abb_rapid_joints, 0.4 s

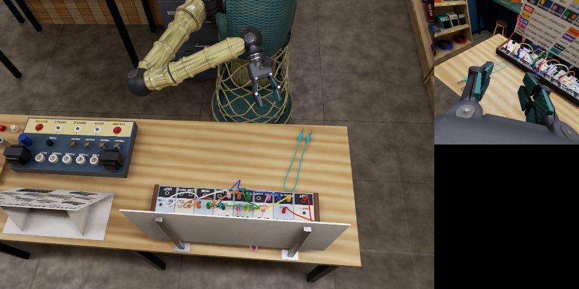R joints 85 29 114 134 46 95 70, 630 71 1087, 77 32 -55, 39 -92 1, 61. Torso joints 531. Base. Camera 1381 21 2160, -46 -10 -88, -9 99 -7
MoveAbsJ [85.0,29.4,114.4,133.9,45.9,94.6,70.1], vmax, fine, tool0;
g_MoveTo 61.1;
Set_torso [530.7];
Set_base [0.0,0.0,0.0];

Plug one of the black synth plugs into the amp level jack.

MoveAbsJ [83.7,25.7,116.2,132.2,66.5,88.2,54.8], vmax, fine, tool0;
